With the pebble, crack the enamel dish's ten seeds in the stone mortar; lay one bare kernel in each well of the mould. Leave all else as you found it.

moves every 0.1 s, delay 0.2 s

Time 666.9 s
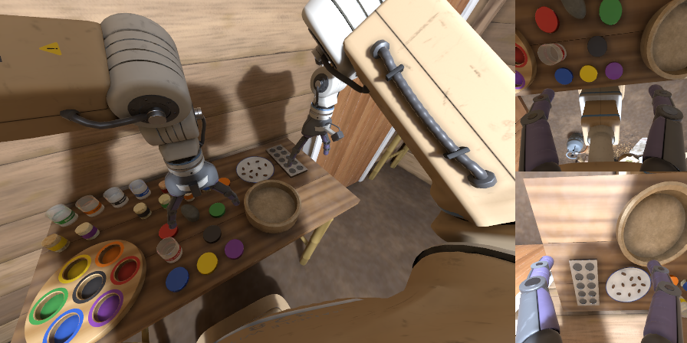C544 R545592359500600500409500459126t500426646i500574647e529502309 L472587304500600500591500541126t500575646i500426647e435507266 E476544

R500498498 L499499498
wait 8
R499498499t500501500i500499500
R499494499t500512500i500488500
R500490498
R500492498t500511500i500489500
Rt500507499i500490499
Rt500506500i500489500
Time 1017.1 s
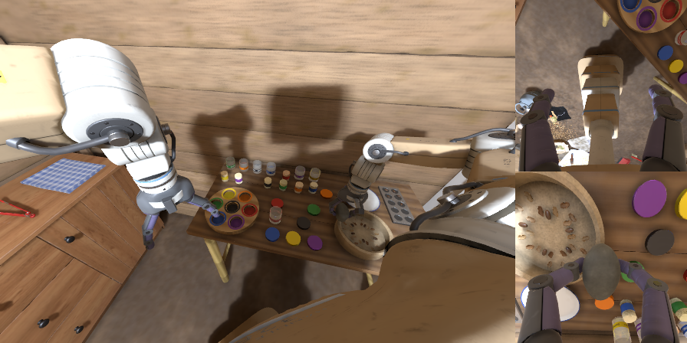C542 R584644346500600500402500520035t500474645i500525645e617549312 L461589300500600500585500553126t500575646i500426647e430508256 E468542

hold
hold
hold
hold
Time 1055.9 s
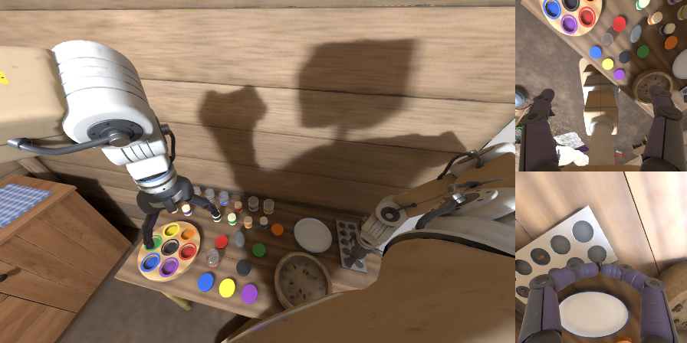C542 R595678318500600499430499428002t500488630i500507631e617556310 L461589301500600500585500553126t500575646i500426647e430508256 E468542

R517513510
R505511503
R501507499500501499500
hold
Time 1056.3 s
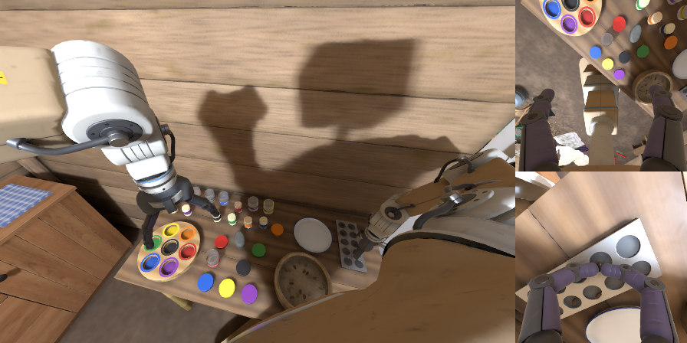C542 R606684326499600500428499431002t500488630i500507631e616560310 L460589301500600500585500553126t500575646i500426647e429508256 E468542

hold
hold
hold
hold
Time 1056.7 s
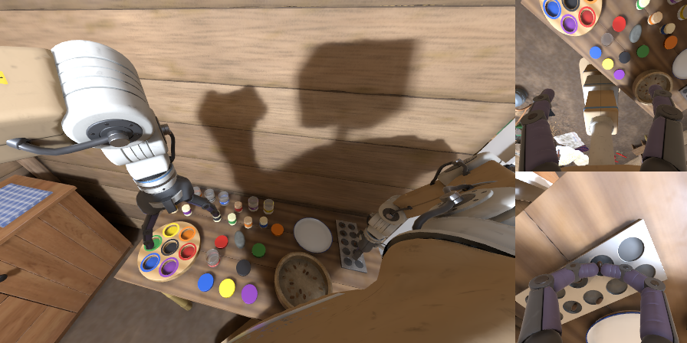C542 R606686326500600500427500431002t500488630i500507631e615562310 L461589301500600500585500553126t500575646i500426647e430508256 E468542

hold
Rt500504498i500494497
Rt500501500i500499500
Rt500498500i500502500
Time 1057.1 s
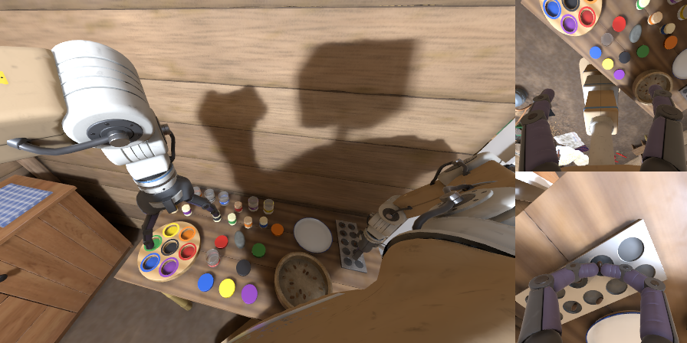C542 R606686326500600500427500431002t500488630i500507631e615562310 L461589301500600500585500553126t500575646i500426647e430508256 E468542

Rt500496500i500504500
Rt500494500i500506500
Rt500498500i500506500
hold
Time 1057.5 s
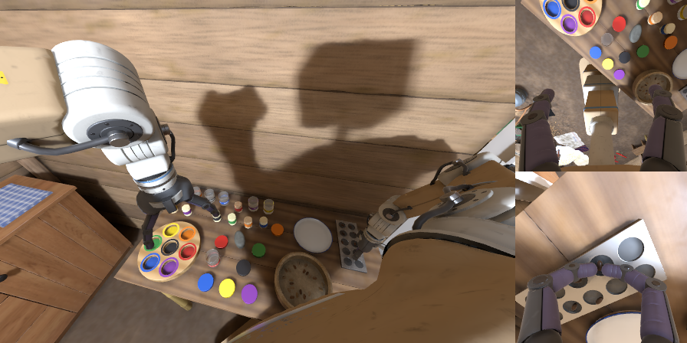C542 R606686326500600500427500431007t500486630i500509631e615562310 L461589301500600500585500553126t500575646i500426647e430508256 E468542

hold
hold
hold
R499493498
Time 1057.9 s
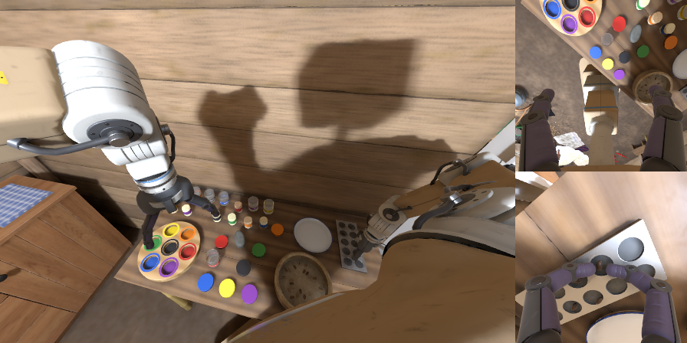C542 R606686326500600500427500431013t500485630i500514631e615562310 L461589301500600500585500553126t500575646i500426647e430508256 E468542

R497482497501501500500
R490474494501504500500
R475473486500508500500
R462475479500512500500
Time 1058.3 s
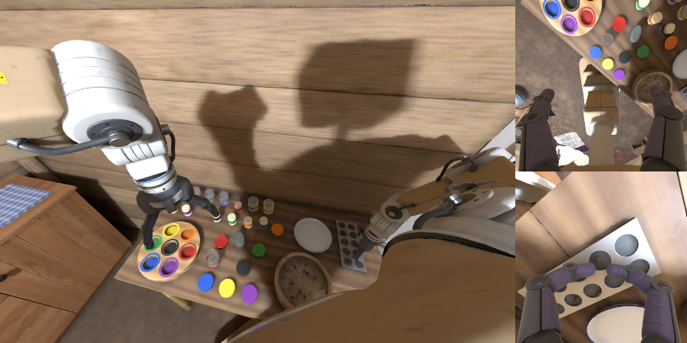C542 R605681325500600500426500432013t500485630i500514631e616559310 L461589301500600500585500553126t500575646i500426647e430508256 E468542

R454480476500516500500
R449485473499519501500
R448491473499520501500
R448494473500521500500e483524512
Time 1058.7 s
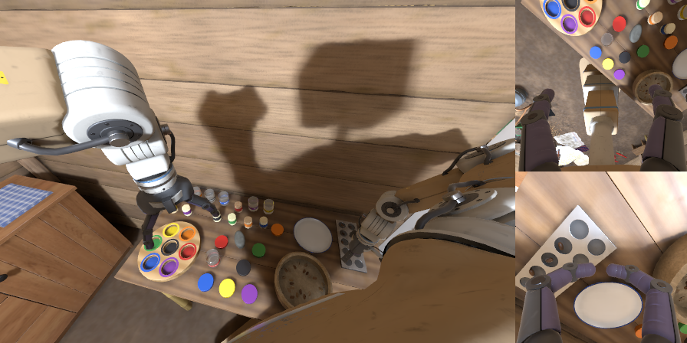C542 R588672317500600500414500449013t500485630i500514631e618553310 L461589301500600500585500553126t500575646i500426647e430508257 E468542

R448496472500521500500e476529515
R448497472500520500500
R449499473500519500500
R453501475500517500500
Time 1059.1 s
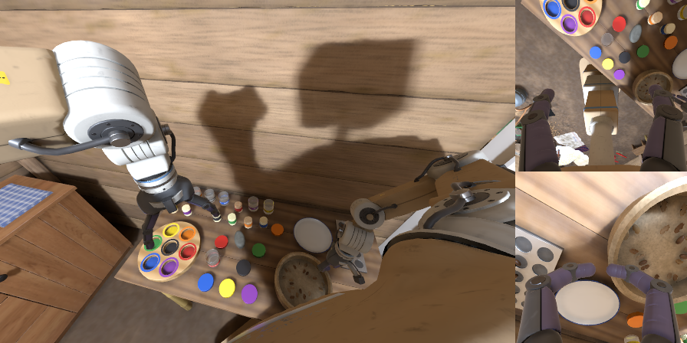C542 R566670305500600500403500477013t500485630i500514631e611563314 L461589301500600500585500553126t500575646i500426647e430508256 E468542

R459502477500514500500
R467502482500510500500
R474502486500507500500
R482502489
